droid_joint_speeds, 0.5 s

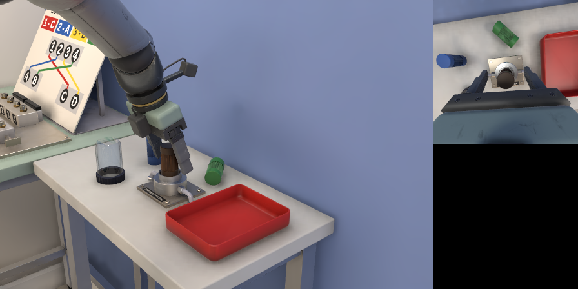R joints 26 37 54 101 -52 47 -127, 607 114 67, 32 -1 -95, -4 -100 0, 80. Torso joints 415. Camera 130 -588 444, 59 71 -38, 77 -64 0

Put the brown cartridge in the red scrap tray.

[0.00, 0.00, 0.00, 0.00, 0.00, 0.00, 0.00, 0.63, 0.000]
